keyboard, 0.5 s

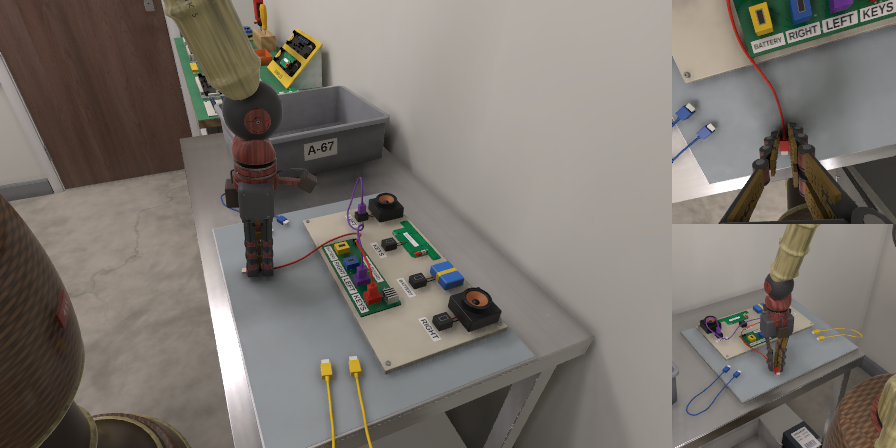R -136 476 533, -8 100 -1, 16 0 -99, 14. Camera 507, 0 59 81, 100 0 0

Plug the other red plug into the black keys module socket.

> d20 r82 w6 e9 l2 x14
